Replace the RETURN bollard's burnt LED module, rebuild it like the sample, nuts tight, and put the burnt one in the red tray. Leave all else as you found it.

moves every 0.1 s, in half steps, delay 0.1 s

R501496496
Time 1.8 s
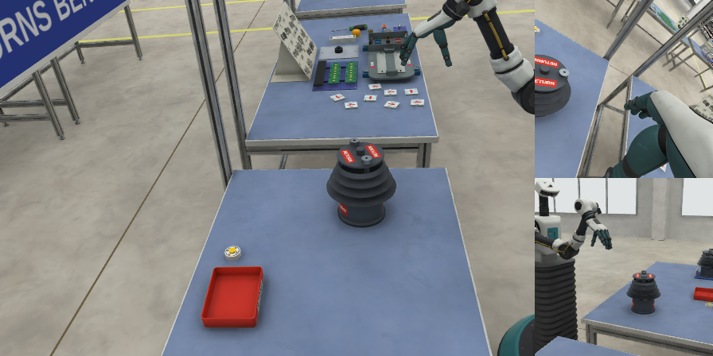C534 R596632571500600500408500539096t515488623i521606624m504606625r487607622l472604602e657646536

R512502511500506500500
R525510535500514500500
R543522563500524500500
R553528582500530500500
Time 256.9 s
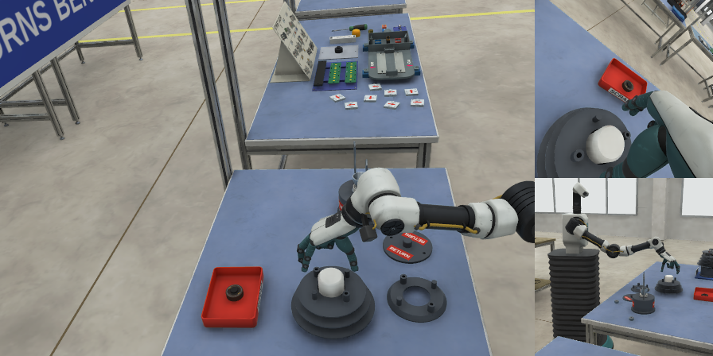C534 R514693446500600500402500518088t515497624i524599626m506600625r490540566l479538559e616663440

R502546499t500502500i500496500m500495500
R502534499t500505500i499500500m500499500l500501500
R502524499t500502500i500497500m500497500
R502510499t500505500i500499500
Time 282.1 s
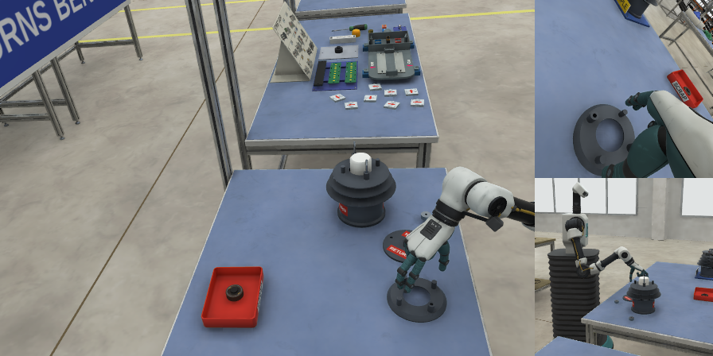C534 R569711450500600500412500452096t515500624i523614620m504618622r490540566l479539559e661696469

Rm500506498
Rm500505498
Ri501503498m500505498
hold
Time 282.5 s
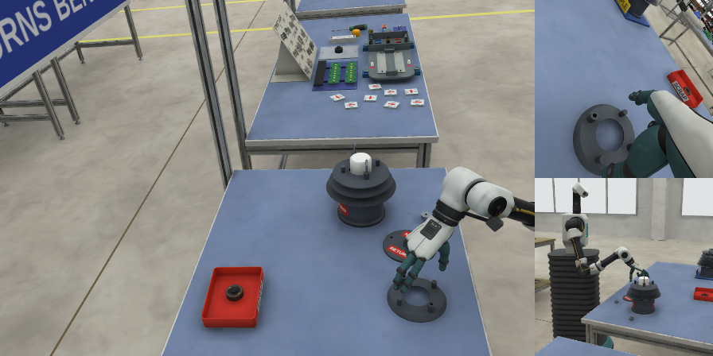C534 R569711450500600500412500452096t515500624i523624615m504629619r490540566l479539559e661696469

R500508498m500504499
R499526498m500504499
R499540498m500504499
R500544498
R502538499
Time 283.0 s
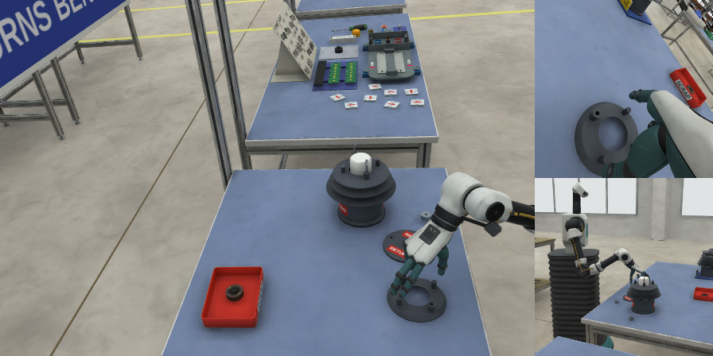C534 R569716450500600500412500452096t515500624i524625614m504634617r490540566l479539559e662697468

R503528497
R499514496
R495506495
R493500494
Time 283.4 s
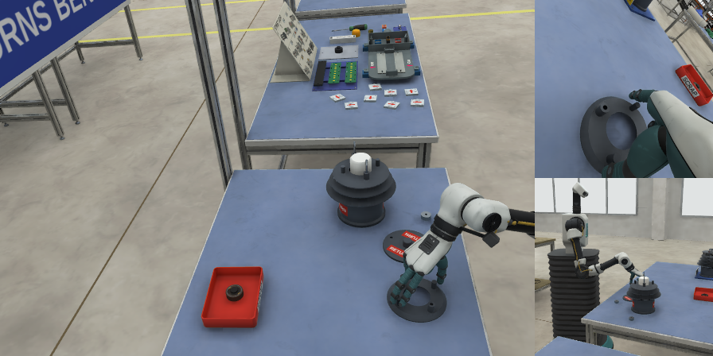C534 R569722450500600500412500452096t515500624i524625614m504635617r490540566l479539559e664698467

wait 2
R502496499
hold
Rm500492504
Rm499486507
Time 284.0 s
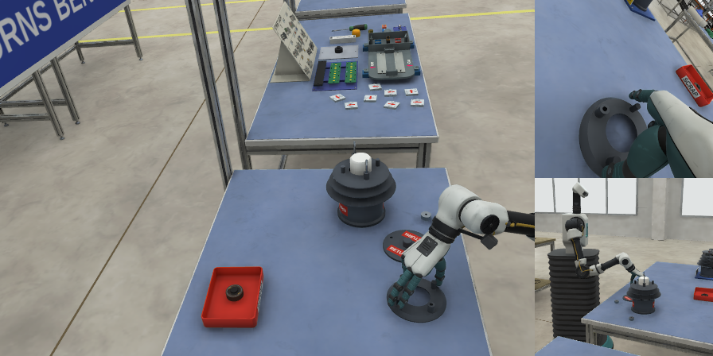C534 R568722449500600500412500452096t515500624i524625614m504635617r490540566l479539559e663698466

Rm499485507
Rm499485506
Rm500485505
Rm500485505
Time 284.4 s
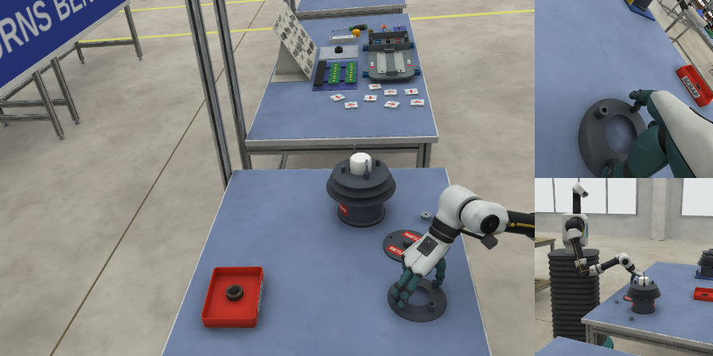C534 R568722449500600500412500452096t515498624i524625614m503621623r490540566l479539559e663698466

Rm501485504
Rm501485504
Rm502485504
Rt499505500
